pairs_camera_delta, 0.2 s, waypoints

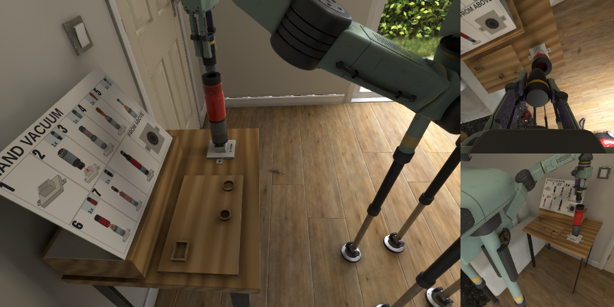R -61 -286 670, 9 74 66, 44 -63 64, 36. Base. Camera 618, -8 -74 -67

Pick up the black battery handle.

position x=-2 y=-2 z=+17 rotation rx=+0.3 ry=-0.3 rz=+0.1 grip=-10
